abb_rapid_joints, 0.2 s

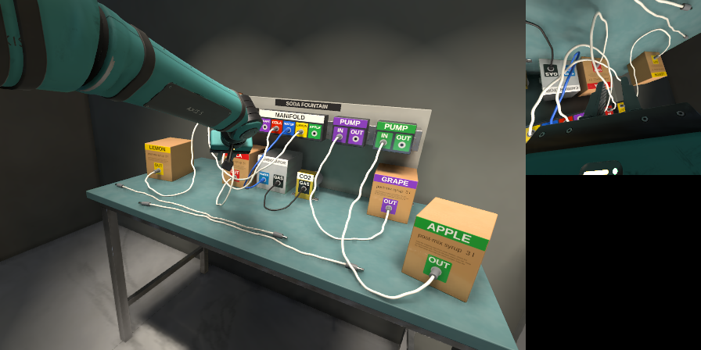R joints 6 -6 111 51 43 -67, 729 44 992, 64 46 -62, -55 83 5, 26. Base. Camera 8 -289 1198, 91 27 -31, 30 -95 6
MoveAbsJ [6.4,-5.6,111.2,50.7,43.4,-67.1], vmax, fine, tool0;
g_MoveTo 26.3;
Set_base [0.0,0.0,0.0];

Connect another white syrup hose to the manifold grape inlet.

MoveAbsJ [1.5,-3.0,111.9,55.6,49.3,-79.3], vmax, fine, tool0;
Set_base [0.2,0.0,0.0];
